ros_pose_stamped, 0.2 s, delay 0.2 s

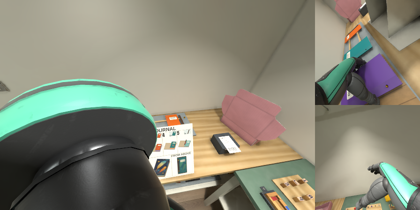R 379 -427 721, 67 43 -60, 67 -71 24, 96, tips 15 -12 123, 21 106 124, 4 106 125, -13 107 122, -28 104 102. L 57 640 30, -2 4 -100, -94 33 3, 96, tips 16 14 122, 21 -107 123, 4 -104 125, -13 -106 122, -28 -98 106. Base. Head 58 38. Camera 48 73 693, 42 67 -62, 85 -53 0
right_pose: {position: {x: 0.3795, y: -0.4265, z: 0.7205}, orientation: {x: -0.810, y: -0.379, z: -0.444, w: 0.060}}
right_gripper: {position: 0.0960}
right_thumb: {thumb_x: 0.0149, thumb_y: -0.0120, thumb_z: 0.1231}
right_index: {index_x: 0.0211, index_y: 0.1056, index_z: 0.1242}
right_middle: {middle_x: 0.0039, middle_y: 0.1063, middle_z: 0.1253}
right_ring: {ring_x: -0.0125, ring_y: 0.1067, ring_z: 0.1216}
right_little: {little_x: -0.0281, little_y: 0.1044, little_z: 0.1022}
left_pose: {position: {x: 0.0567, y: 0.6401, z: 0.0305}, orientation: {x: -0.580, y: 0.814, z: 0.024, w: 0.005}}
left_gripper: {position: 0.0960}
left_thumb: {thumb_x: 0.0161, thumb_y: 0.0140, thumb_z: 0.1221}
left_index: {index_x: 0.0209, index_y: -0.1070, index_z: 0.1232}
left_middle: {middle_x: 0.0036, middle_y: -0.1037, middle_z: 0.1255}
left_ring: {ring_x: -0.0129, ring_y: -0.1056, ring_z: 0.1216}
left_little: {little_x: -0.0276, little_y: -0.0982, little_z: 0.1056}
base: {forward: 0.0000, left: 0.0000, turn_left: 0.000}
head: {pan: 1.011, tilt: 0.663}

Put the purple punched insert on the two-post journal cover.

right_pose: {position: {x: 0.3796, y: -0.4267, z: 0.7204}, orientation: {x: -0.810, y: -0.379, z: -0.444, w: 0.060}}
left_pose: {position: {x: 0.0566, y: 0.6398, z: 0.0308}, orientation: {x: -0.580, y: 0.814, z: 0.022, w: 0.001}}
left_thumb: {thumb_x: 0.0158, thumb_y: 0.0165, thumb_z: 0.1217}
left_index: {index_x: 0.0209, index_y: -0.1091, index_z: 0.1223}
left_middle: {middle_x: 0.0035, middle_y: -0.1059, middle_z: 0.1259}
left_ring: {ring_x: -0.0130, ring_y: -0.1078, ring_z: 0.1210}
left_little: {little_x: -0.0279, little_y: -0.0995, little_z: 0.1048}
base: {forward: 0.0001, left: -0.0001, turn_left: 0.000}
head: {pan: 1.009, tilt: 0.662}
